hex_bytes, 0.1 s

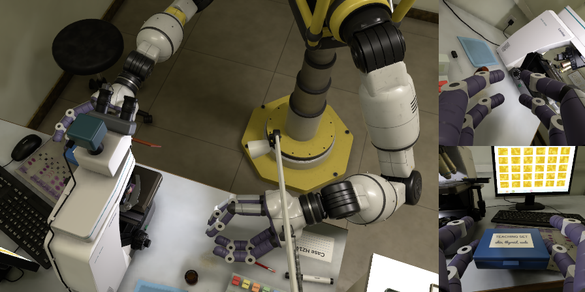R -426 1182 696, -43 16 -89, -90 0 43, 163, tips 29 -94 235, 29 94 235, -29 80 237, -29 -81 237. L -12 1144 403, -94 29 -18, -33 -69 64, 31, tips 29 29 234, 29 -28 234, -29 -29 234, -29 29 235. Camera 1274, -1 86 51, 100 1 0

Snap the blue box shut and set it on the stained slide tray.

7FA8A98747D37FF80B30D800800800800800800800800800800800800800800800800800800D8A800800800800800800800800800800800800
